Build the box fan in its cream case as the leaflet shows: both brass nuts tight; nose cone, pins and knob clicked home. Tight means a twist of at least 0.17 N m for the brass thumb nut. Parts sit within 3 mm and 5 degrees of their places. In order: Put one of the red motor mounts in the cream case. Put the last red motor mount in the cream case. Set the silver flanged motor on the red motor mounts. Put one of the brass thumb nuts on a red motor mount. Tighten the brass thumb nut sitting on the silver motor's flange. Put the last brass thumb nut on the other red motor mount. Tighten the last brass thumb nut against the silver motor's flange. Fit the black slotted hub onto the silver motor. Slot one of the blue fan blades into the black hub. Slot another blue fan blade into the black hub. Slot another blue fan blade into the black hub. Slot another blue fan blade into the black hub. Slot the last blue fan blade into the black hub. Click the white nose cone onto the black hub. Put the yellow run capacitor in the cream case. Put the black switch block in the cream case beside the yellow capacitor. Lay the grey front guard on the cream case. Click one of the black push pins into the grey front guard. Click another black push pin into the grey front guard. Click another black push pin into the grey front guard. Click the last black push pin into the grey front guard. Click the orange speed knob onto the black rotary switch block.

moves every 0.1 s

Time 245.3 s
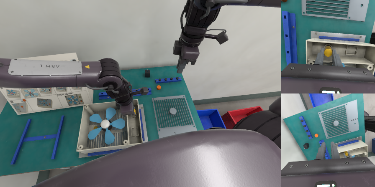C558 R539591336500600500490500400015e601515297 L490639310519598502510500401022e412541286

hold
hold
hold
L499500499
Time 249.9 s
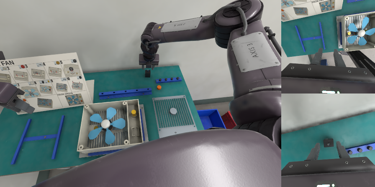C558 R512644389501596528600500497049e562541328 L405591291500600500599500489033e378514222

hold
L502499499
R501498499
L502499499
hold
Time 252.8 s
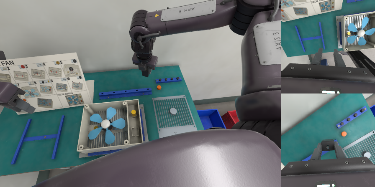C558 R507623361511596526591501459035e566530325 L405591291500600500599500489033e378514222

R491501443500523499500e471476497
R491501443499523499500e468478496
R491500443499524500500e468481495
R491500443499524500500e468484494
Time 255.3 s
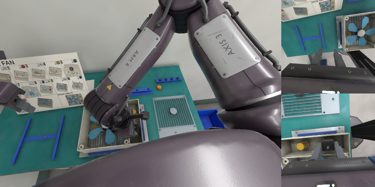C558 R493638289527596503510500401035e522525319 L405591291500600500599500489033e379514223

R502504500
R501505500
R501505499
R501499499
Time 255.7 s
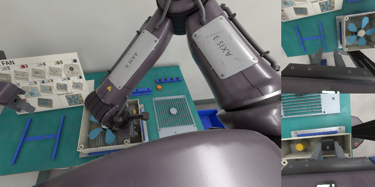C558 R493640289528596503510500401035e521526319 L405591291500600500599500489033e378514223

hold
hold
hold
hold
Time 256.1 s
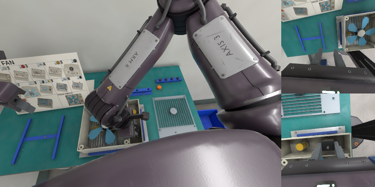C558 R493639289527596503510500401035e522526319 L405591291500600500599500489033e379514223

hold
hold
hold
R501498500
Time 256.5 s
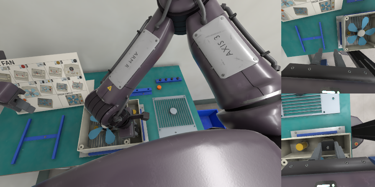C558 R493639289527596503511500401035e522526319 L405591291500600500599500489033e378514223

R501498499
hold
R502502498
R502504499
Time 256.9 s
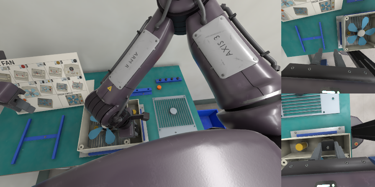C558 R494640288527596503511500401035e522526319 L405591291500600500599500489033e378514223

R501505500
R501505500
R501505499
R501505499
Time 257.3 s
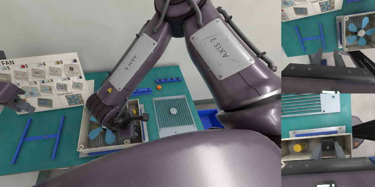C558 R494642288528596503511500401035e521527319 L405591291500600500599500489033e379514223

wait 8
R501500499500500500510
hold
hold
hold
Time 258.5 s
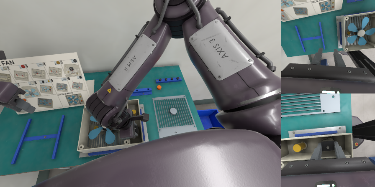C558 R493642288528596503511500401037e521528319 L405591291500600500599500489033e378514223

hold
hold
R502493500
R503482500
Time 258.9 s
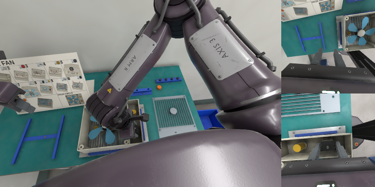C558 R494641288528596503511500401045e521527319 L405591291500600500599500489033e379514223

R510474504500500501500
R522473512500500503500
R533480519500500505503
R541492524500500506500e560487507
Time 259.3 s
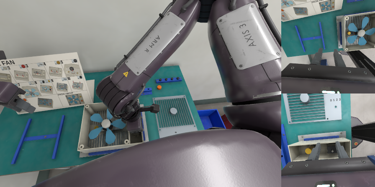C558 R502631294523597503511500401045e538519322 L405591291500600500599500489033e379514223

R543499525499501506505e564492503
R543500525499501506500e572503500
R543499524500500506505e579514495
R544499524500500506500e584523486
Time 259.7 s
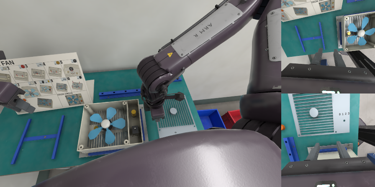C558 R520631305513599501510500401051e569520321 L405591291500600500599500489033e378514222

R543502525499500506500e581530477
R543505524499500506500e574532467
R539512522500500505503e559534466
R532522519501500505500e543537469
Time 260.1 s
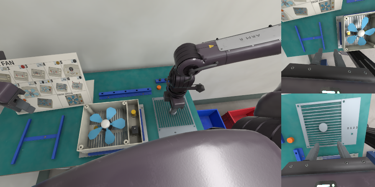C558 R538634316504600500510500401054e602534307 L405591291500600500599500489033e378514223

R525530514500500503500e526534479
R516535509500500502500e512527490
R509534505e503520499
R503525502e498512504
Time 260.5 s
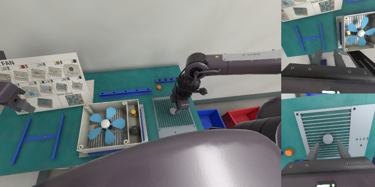C558 R546648320500600499510499401054e609547301 L405591291500600500599500489033e378514223

R500515499e497506505
R499508499
R500504499
hold
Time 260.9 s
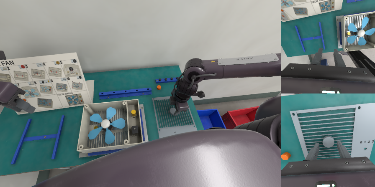C558 R547653321500600500510500401054e609549302 L405591291500600500599500489033e378514223

hold
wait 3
R499499499
hold
hold
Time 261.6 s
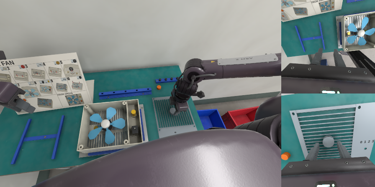C558 R546653320500600500510500401054e609549302 L405591291500600500599500489033e378514223

R500500499
hold
R500501499
R500507498
R501514498e498509502
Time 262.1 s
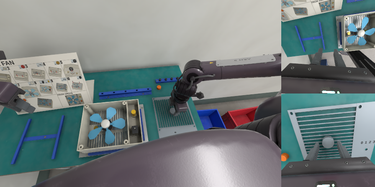C558 R546655320500600500510500401054e608549303 L405591291500600500599500489033e378514223

R501514499e498510502
R501511499
R500507500
R500503500500500500471
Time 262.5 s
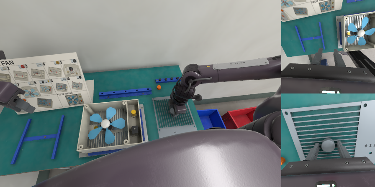C558 R546660320500600500510500401054e607552304 L405591291500600500599500489033e378514223

R500501499
hold
hold
hold
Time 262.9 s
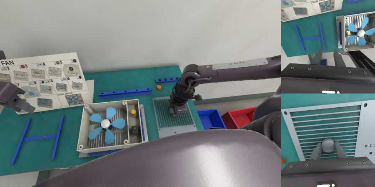C558 R546660320500600500510500401038e607552304 L405591291500600500599500489033e378514223

hold
R500497499
R500487499
R500474499
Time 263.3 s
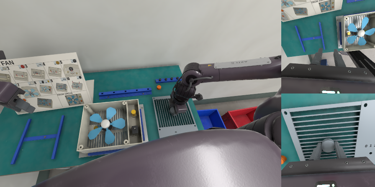C558 R546657320500600500510500401038e608551303 L405591291500600500599500489033e378514223

R499461499
R496452498500498500500
R487451495500493500500
R476457492500488499500
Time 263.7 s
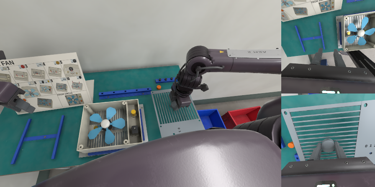C558 R542637319500600500517501402038e610547300 L405591291500600500599500489033e378514223

R464469490500482499500e470479531
R455480488499478500500e459474537
R450490486499475500500e449475538
R450497484500474500500e444479534
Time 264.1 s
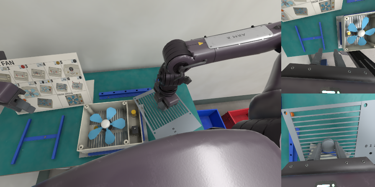C558 R522630314501600500550500414038e594537315 L405591291500600500599500489033e378514223

R450499484500474501500e442485528
R450498484500475501500e441491522
R451499485500475500500e443495518
R450499485500475501500e444498512
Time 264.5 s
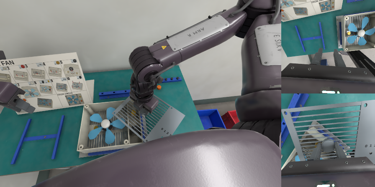C558 R500630308501600501580500440038e568532325 L405591291500600500599500489033e378514223

R450499485499475501500e444497506
R450499485500474500500
R451499485500474500500
R451499485500475501500
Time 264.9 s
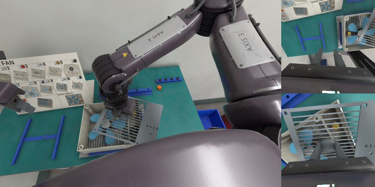C558 R477630301501600500597499476038e543531326 L405591291500600500599500489033e378514223

R453499486500476501500
R457499487500477500500
R466500490500482500500e465498487
R477500493500488501500e478496490
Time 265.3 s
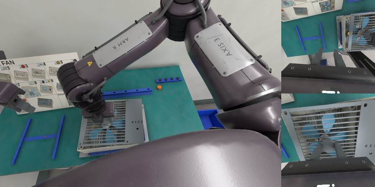C558 R460630296501600500600499507038e524531321 L405591291500600500599500489033e379514223

R489501496500494501500e489500495
R498502499e495502498
R501501500
R501499500500500500500
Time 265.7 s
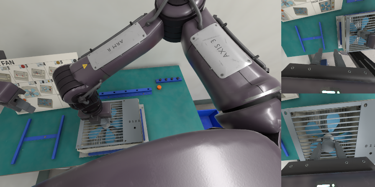C558 R457631296500600500599500510038e520531320 L405591291500600500599500489033e379514223

R501499499
hold
hold
hold
R503499500
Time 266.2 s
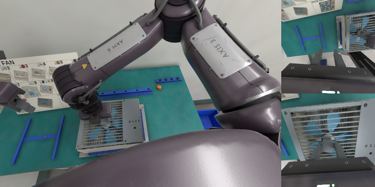C558 R457631296500600500599500510038e521531320 L405591291500600500599500489033e379514223

hold
hold
R502499499
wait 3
R501501500
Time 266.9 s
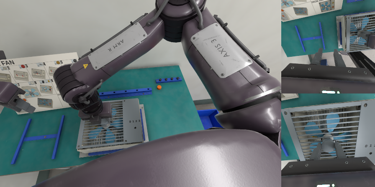C558 R458631296500600500599500510038e521531320 L405591291500600500599500489033e379514223

R501502500501500500500
R501503499
R502505499
R502505499
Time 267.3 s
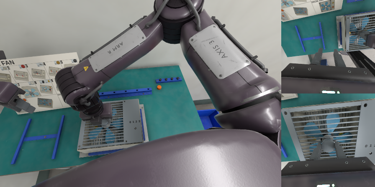C558 R458633296500600501599500510038e520532320 L405591291500600500599500489033e379514223

R501505499
R501504499
R501504499
R501504500
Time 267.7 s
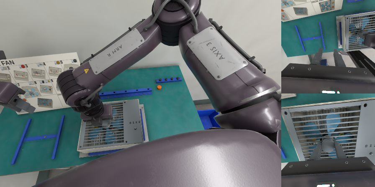C558 R458635296501600501599499510038e520533320 L405591291500600500599500489033e379514223

R501504500
R501502499
R501499499500500500500
R501499499500500501500
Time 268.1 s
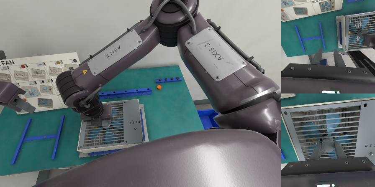C558 R458636296502600501599498510038e519533319 L405591291500600500599500489033e379514223

hold
hold
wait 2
R502499499500500500511
R502499499500500501500
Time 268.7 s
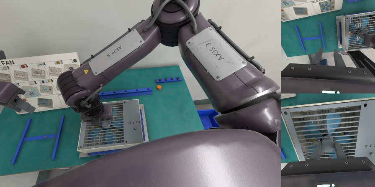C558 R458636296501600501599499511038e519534320 L405591291500600500599500489033e379514223

hold
R501499500500500500500
hold
hold
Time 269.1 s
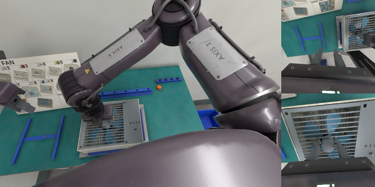C558 R458636296500600501599500511049e520534320 L405591291500600500599500489033e379514223

R502498499
R504488501500499500500
R509478505500498500497
R522480515500496500500
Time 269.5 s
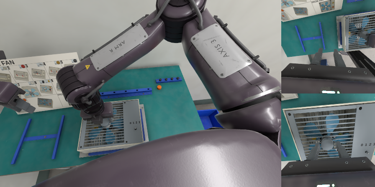C558 R459632297500600501599500512049e523530321 L405591291500600500599500489033e379514223

R536487525500494500500
R542494531499492500500
R544498532499491500496
R543499531500491500500e544493504
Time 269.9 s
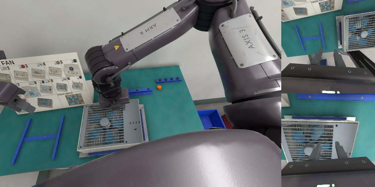C558 R474627308500600500598500522042e542527325 L405591291500600500599500489033e378514223

R542499531500492500500e541492500
R543499531500492500500e542495498
R543500531500492500495e541497496
R543500531500492500500
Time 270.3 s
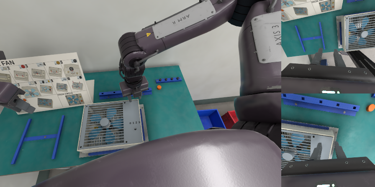C558 R495627324499600500593501536037e562524324 L405591291500600500599500489033e378514223

R543499532501491500500
R543499531501491499500
R543500531500492499496e533508492
R543500531500492500500e532511491
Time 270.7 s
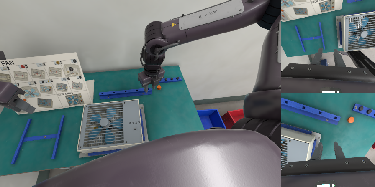C558 R514627338500600500588500548033e578525320 L405591291500600500599500489033e378514222

R543500531500491500500e527508490
R543499532500491500500e524511491
R542499532500492500495e520510492
R542499531501492499500
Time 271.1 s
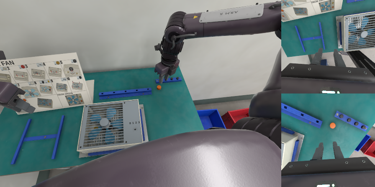C558 R532627353499600499581501559028e590529315 L405591291500600500599500489033e378514222

R542499530501491499500
R538499528501492500500e509508496
R532499523500494500500e505509499
R524499517500495499500
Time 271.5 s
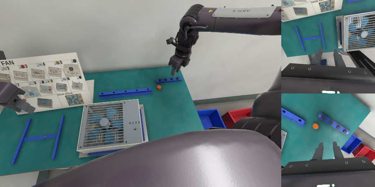C558 R549627365499600500573501568028e595532312 L405591291500600500599500489033e378514222

R516499511501496499497
R508500504
hold
R500499499
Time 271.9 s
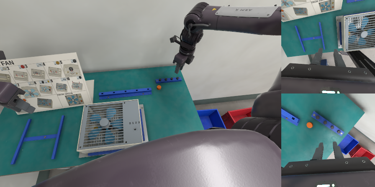C558 R554627368500600500571500571028e595532312 L405591291500600500599500489033e378514222

hold
hold
hold
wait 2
R498499498
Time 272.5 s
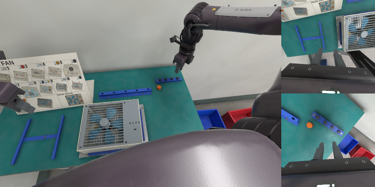C558 R553627369500600500571499570025e595532312 L405591291500600500599500489033e378514222

hold
hold
hold
R500499499 B497503505
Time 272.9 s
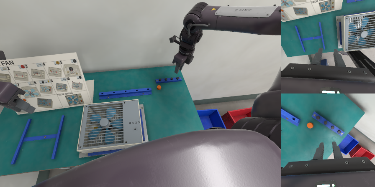C558 R553627368500600500571500570025e595532312 L405591291500600500599500489033e378514222

B489510519
R499498497500500500500 B479518537
B471525550
B467528554
